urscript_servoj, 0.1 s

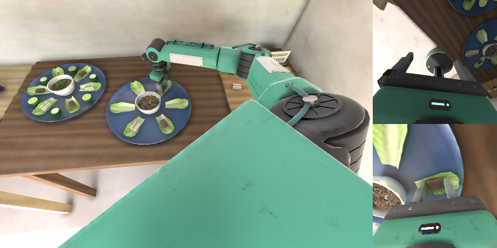R joints 57 46 -66 81 68 -85 7, 646 -345 23, 0 0 -100, 42 -91 0, 47. L joints 104 40 -89 94 101 -98 55, 609 203 350, 0 0 -100, 0 -100 0, 110. Torso joints 686. Head -40 58. Camera 109 -45 642, 40 -34 -85, -64 -77 0
servoj([0.9883, 0.7952, -1.1557, 1.4193, 1.1798, -1.4863, 0.1230]) # right
rq_move(145) # right
servoj([1.8123, 0.6993, -1.5612, 1.6482, 1.7676, -1.7189, 0.9649]) # left
rq_move(0) # left
set_torso([0.686])
set_head([-0.6996, 1.0106])

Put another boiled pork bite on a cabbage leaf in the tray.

servoj([0.9915, 0.7975, -1.1538, 1.4263, 1.1813, -1.4919, 0.1262]) # right
rq_move(131) # right
servoj([1.8126, 0.6997, -1.5610, 1.6491, 1.7677, -1.7190, 0.9654]) # left
